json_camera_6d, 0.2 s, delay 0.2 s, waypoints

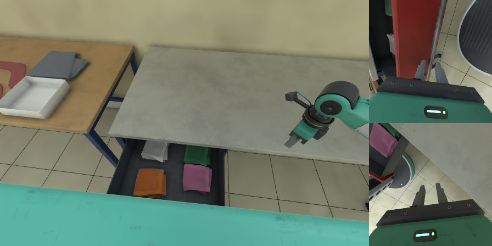R 377 63 577, 0 58 81, 73 -55 39, 29. L -147 402 651, 9 -10 99, -9 99 11, 26. Base. Head 6 54. Camera 1470, 0 -58 -81
{"right": {"position": [0.377, 0.063, 0.577], "rotation": [-0.680, -0.594, 0.430, 0.733, -0.554, 0.394], "gripper": 0.029}, "left": {"position": [-0.147, 0.402, 0.651], "rotation": [0.993, 0.093, -0.076, -0.085, 0.991, 0.105], "gripper": 0.026}, "base": [0.000, 0.000, 0.000], "head": [0.098, 0.947]}

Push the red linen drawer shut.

{"right": {"position": [0.377, 0.063, 0.577], "rotation": [-0.684, -0.591, 0.428, 0.729, -0.559, 0.395], "gripper": 0.029}, "left": {"position": [-0.145, 0.400, 0.669], "rotation": [0.993, 0.093, -0.077, -0.085, 0.991, 0.105], "gripper": 0.022}, "base": [0.000, 0.000, 0.000], "head": [0.097, 0.947]}
